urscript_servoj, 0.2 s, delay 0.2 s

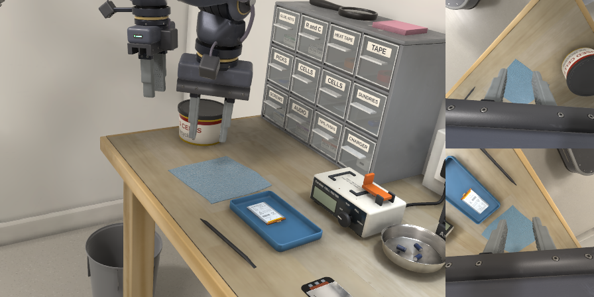R joints -4 45 13 71 -25 69 -35, 576 -126 915, 2 10 -100, -85 53 4, 38. L joints -10 45 11 72 -24 68 -21, 567 77 923, 4 -9 -100, 75 66 -3, 38. Torso joints 452. Camera 199 -772 1234, 48 77 -42, 86 -50 9
servoj([-0.0652, 0.7845, 0.2190, 1.2370, -0.4364, 1.2073, -0.6121]) # right
rq_move(166) # right
servoj([-0.1830, 0.7911, 0.1852, 1.2518, -0.4253, 1.1879, -0.3636]) # left
rq_move(168) # left
set_torso([0.452])

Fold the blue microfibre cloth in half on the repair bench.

servoj([-0.0175, 0.9835, 0.3096, 1.0670, -0.5032, 1.2076, -1.0687]) # right
servoj([-0.1522, 0.9845, 0.2595, 1.1183, -0.4878, 1.1422, -0.7143]) # left
